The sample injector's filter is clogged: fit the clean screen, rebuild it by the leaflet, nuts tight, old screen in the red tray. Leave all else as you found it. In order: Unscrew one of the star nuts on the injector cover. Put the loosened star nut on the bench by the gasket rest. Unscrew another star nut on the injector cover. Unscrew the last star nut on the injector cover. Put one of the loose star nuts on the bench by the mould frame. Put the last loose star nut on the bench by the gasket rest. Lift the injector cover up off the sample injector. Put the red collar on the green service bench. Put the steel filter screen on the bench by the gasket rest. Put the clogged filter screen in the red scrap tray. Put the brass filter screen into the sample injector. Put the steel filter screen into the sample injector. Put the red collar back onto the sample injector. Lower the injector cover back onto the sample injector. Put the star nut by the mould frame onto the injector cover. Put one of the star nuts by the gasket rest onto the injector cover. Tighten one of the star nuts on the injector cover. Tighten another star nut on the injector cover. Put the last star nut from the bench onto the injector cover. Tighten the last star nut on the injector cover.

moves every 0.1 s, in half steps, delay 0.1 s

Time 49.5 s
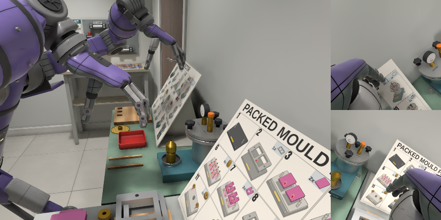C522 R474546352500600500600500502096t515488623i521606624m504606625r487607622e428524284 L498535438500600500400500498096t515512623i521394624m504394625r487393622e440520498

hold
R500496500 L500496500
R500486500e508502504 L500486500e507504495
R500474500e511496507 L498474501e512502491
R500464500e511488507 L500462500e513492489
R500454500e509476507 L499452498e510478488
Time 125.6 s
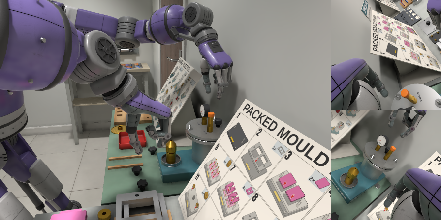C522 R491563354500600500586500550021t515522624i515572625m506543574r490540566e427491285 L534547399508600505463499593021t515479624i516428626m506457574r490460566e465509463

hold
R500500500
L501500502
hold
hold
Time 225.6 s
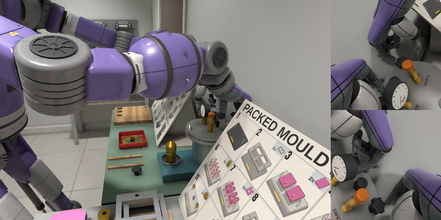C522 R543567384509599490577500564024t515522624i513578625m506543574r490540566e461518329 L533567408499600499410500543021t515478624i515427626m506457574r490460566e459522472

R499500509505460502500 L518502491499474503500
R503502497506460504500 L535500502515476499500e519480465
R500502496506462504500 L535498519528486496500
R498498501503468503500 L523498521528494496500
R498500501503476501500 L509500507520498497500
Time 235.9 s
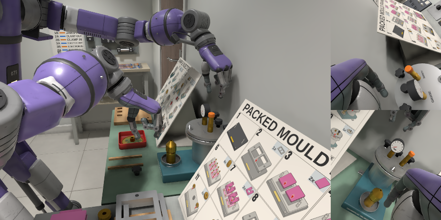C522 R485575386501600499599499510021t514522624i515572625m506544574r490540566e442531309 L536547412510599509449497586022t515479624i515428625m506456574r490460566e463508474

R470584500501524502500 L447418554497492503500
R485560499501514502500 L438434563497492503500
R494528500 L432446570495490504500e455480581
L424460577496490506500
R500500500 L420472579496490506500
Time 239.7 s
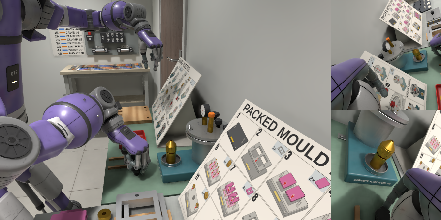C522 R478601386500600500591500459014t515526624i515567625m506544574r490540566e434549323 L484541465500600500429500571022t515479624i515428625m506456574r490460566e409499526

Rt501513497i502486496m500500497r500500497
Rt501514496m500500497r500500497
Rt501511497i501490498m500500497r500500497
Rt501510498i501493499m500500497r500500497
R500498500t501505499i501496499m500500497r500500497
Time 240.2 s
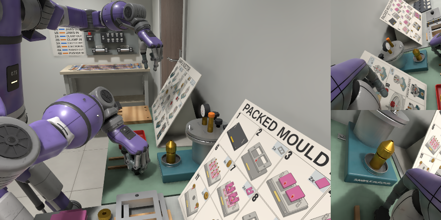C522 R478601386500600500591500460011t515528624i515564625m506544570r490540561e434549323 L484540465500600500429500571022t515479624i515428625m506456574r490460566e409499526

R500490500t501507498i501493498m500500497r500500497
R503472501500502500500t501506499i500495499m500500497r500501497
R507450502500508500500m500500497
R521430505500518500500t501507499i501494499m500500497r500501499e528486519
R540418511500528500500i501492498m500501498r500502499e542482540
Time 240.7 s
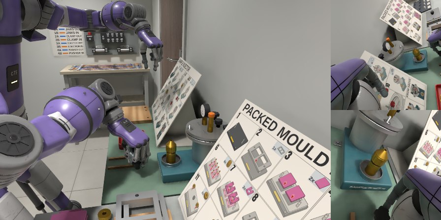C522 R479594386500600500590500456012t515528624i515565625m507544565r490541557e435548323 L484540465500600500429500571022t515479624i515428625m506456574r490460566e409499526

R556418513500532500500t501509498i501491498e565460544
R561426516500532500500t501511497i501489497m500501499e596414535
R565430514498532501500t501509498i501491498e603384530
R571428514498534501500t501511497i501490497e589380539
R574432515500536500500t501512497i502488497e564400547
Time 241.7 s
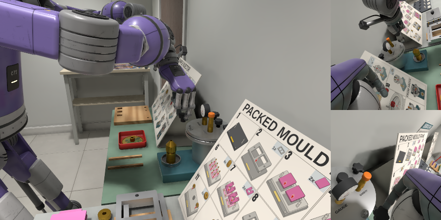C522 R513560394500600500547500412011t515529624i516564625m507545563r490543556e467509347 L484541465500600500429500571022t515479624i515428625m506456574r490460566e409499526

R520520503499516498500e502486529
R506520500501508497500e500498513
R502508499
R500502500500500500500
hold
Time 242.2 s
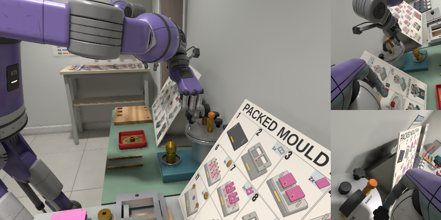C522 R517562394500600500538500407010t515529624i516564625m507545563r489543555e468504354 L484540465500600500429500571022t515479624i515428625m506456574r490460566e409499526

hold
R497502499
R495504498e502494495
R497508497e503490497
R499510498e502492499
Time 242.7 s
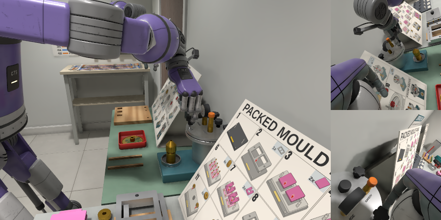C522 R516563394500600500538500407010t515529624i516564625m507545563r489543555e469504354 L484541465500600500429500571022t515479624i515428625m506456574r490460566e409499526

R500508500e500496500
hold
hold
hold
R500502500
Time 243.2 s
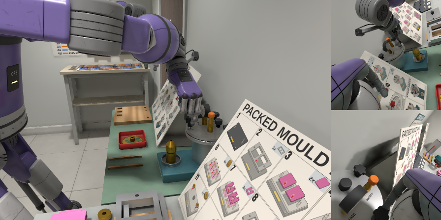C522 R516564394500600500538500407010t515529624i516564625m507545563r489543555e469503354 L484541465500600500429500571022t515479624i515428625m506456574r490460566e409499526

R500506500
R500508500
R500508500500502500500
R502504499500516500500
R502504499500532500500
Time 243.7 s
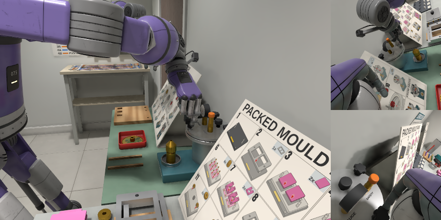C522 R516565394500600500536500407010t514529624i516564625m507545563r489543555e469504355 L484540465500600500429500571022t515479624i515428625m506456574r490460566e409499526

R502504499500540500500t504516495
R502504499500540500500
R502504499500540500500
R499504498498538501500
R499504498498526501500t506517495
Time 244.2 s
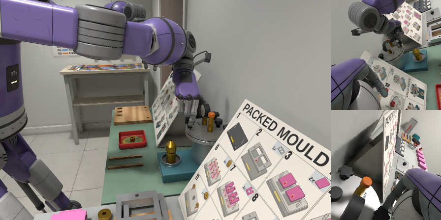C522 R516565394500600501503501400010t513529624i516564625m507545563r489543555e468506363 L484540465500600500429500571022t515479624i515428625m506456574r490460566e409499526

R501504497
hold
hold
Rt504513497i501488497
Rt501504499i500496499
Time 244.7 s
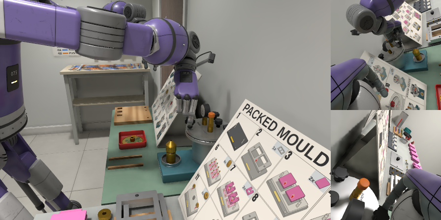C522 R516565394500600500495500400010t514529624i516564625m507545563r489543555e467506366 L484540465500600500429500571022t515479624i515428625m506456574r490460566e409499526

Rt500499500i500501500
Rt500499500
Rt501499500i501502500
Rt501498500i501502500
Rt501495500i500506500m500499502r500499502
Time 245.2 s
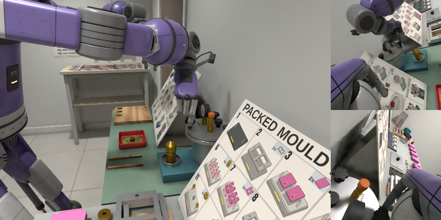C522 R516565394500600500495500400014t513526624i516566625m507545563r489543555e467506366 L484541465500600500429500571022t515479624i515428625m506456574r490460566e409499526

R500504500t501495500m500499505r500499505
Rt502496500i499504500m500498507r501497506
Rt501499500m500499507r501498507
R497500503500498500500m500500506
R487502516501484497500t500501500r500500504
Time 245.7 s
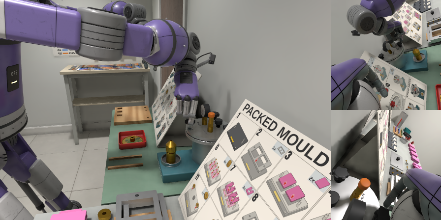C522 R516566394500600500495500400021t515521624i515572625m507543571r490540563e467507366 L484540465500600500429500571022t515479624i515428625m506456574r490460566e409499526

R475504531501470497500e505488483
R471502543500462500500e504478494
R478500549500460500500e502480506
R501502544504470488500i500494499m499500501
R530500529507482474500i502491499
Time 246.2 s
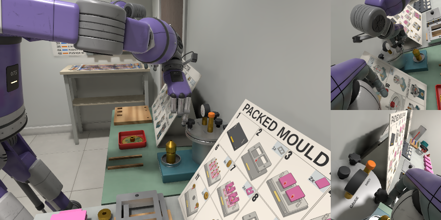C522 R511567402501600500523500403024t515522624i513578626m507544574r490540566e468504364 L484540464500600500429500571022t515479624i515428625m506456574r490460566e409499526

R549502501509490467500i502492499m500500501
R546506468507494474500
R522504451505496490500i500503501
R496502450499496509500i500506502
R470502471492496524500i499509502
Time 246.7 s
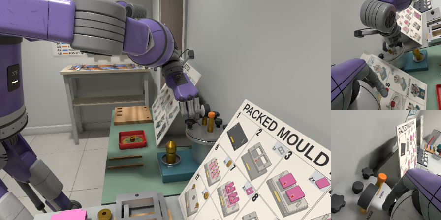C522 R519566400520598506530500405017t515522624i517564624m506543574r490540566e469504358 L484541465500600500429500571022t515479624i515428625m506456574r490460566e409499526

R450502497489498534500i498509501
R454500530491500529500i498502500
R475500548497504514500i498496499e495500555
R507502547504506492500i499492499e495498544
R535500532509504473500i501489499
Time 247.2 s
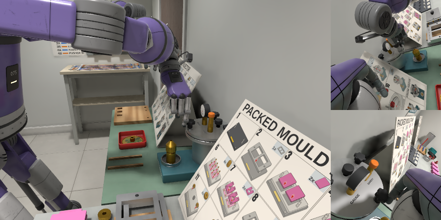C522 R510567402501600500530500404025t515522624i513581626m506543575r490540566e468504361 L484540464500600500429500571022t515479624i515428625m506456574r490460566e409499526

R552502502511502466500i502489499
R550504469507500474500i501497500
R524504450503498490500
R496502450498496507500i499506502
R468502471494496524500i498509502
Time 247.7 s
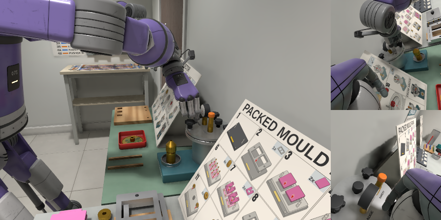C522 R520567400519598506529500404016t515522624i517563624m507543574r490540566e469503358 L485541465500600500429500571022t515479624i515428625m506456574r490460566e409499526

R448502498489496534500i497509501
R452502531491500529500i498502500
R475500548e497500555
R508502544504504492500i501494499e496498542
R535500530509506473500i502491499e499498520
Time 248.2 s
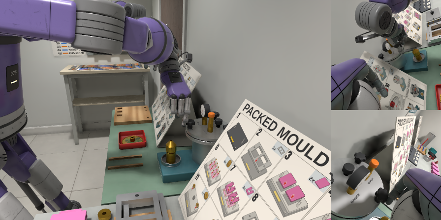C522 R510567402501600500530500405025t515522624i513580626m507543575r490540566e468504361 L484540464500600500429500571022t515479624i515428625m506456574r490460566e409499526

R554500501511502466500i502491499
R551506470507500474500
R526504450503498490500
R496502450498496507500i499507501
R468500471494496524500i499509501
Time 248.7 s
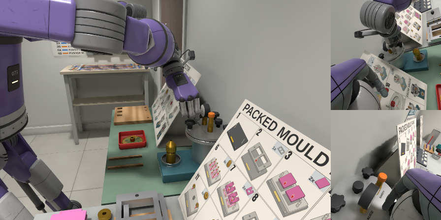C522 R520567399519598506529500404017t515522624i517564624m507543574r490540566e469503358 L485541465500600500429500571022t515479624i515428625m506456574r490460566e409499526

R448502498489498534500i498508501
R454502530491500529500i498502500
R475500548i499496500
R508500546504504492500i500493500e496498542
R536502529509506473500i502490500e498496522
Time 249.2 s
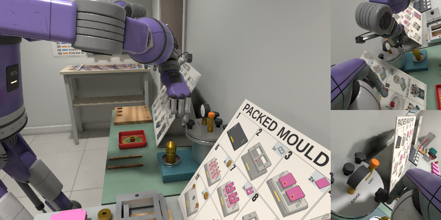C522 R510567402501600500530500405025t515522624i513580626m507543575r490540566e468504361 L484540465500600500429500571022t515479624i515428625m506456574r490460566e409499526

R556502503511502466500i502490499
R556504473509500473500
R537504456506498481500i500502500
R514502457504496492500i500505501
R489496464497492510500i500504501
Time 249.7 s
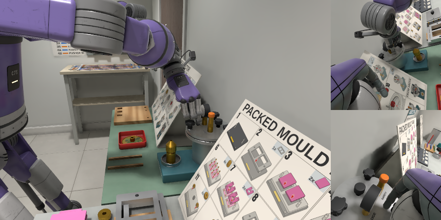C522 R521567400523597507529500404019t515522624i515568625m507544575r490540566e469503358 L485541464500600500429500571022t515479624i515428625m506456574r490460566e409499526

R476494469490490525500
R482496481487488533500
R498500494490490529500
R503500501494494519500
hold
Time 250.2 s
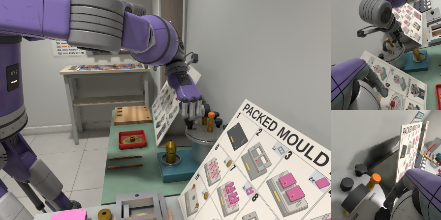C522 R517567394502600501537500407020t515522624i515572626m507544575r490540566e469502355 L484541465500600500429500571022t515479624i515428625m506456574r490460566e409499526

hold
hold
R513502512505504485500
R523502528509510471500e500500513
R515502541510514469500e498502524
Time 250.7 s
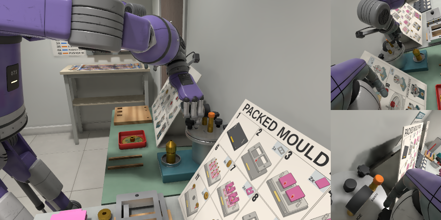C522 R519567396506600502536500407020t515522624i515572626m507544575r490540566e469502356 L484540465500600500429500571022t515479624i515428625m506456574r490460566e409499526

R502500540510514475500 L500500500
R490498508505508490500
R481502473498500505500
R470500464493494522500
R458500479490494531500
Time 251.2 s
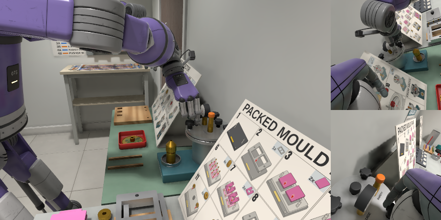C522 R519567398517598505530499404020t515522624i516571626m507544575r490540566e469502357 L484541465500600500429500571022t515479624i515428625m506456574r490460566e409499526

R457500510491498529500
R467496531494500519500i499497499
R481482524498502505500i499494499
R499466509504502492500i500492499
R536472512508502480500i501493499e501480504
